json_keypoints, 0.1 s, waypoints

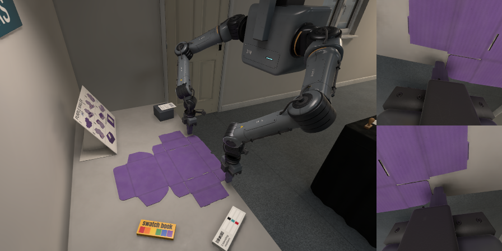R 341 -213 19, 0 0 -100, -2 -100 0, 0. L 351 218 19, 0 1 -100, -3 -100 -1, 0. Base. Camera 834 718 760, -38 -74 -55, -89 45 2
{"right": {"points": [341.0, -212.4, 139.5, 341.4, -202.6, 19.5, 341.0, -222.6, 19.5]}, "left": {"points": [351.3, 217.4, 139.3, 351.0, 208.2, 19.2, 351.5, 228.2, 19.4]}, "base": [0.0, 0.0, 0.000]}

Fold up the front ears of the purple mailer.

{"right": {"points": [340.6, -209.5, 131.8, 341.5, -199.1, 11.8, 341.1, -219.5, 11.8]}, "left": {"points": [351.4, 214.4, 132.1, 351.3, 204.5, 12.0, 351.9, 225.6, 12.1]}, "base": [0.3, 0.1, 0.000]}
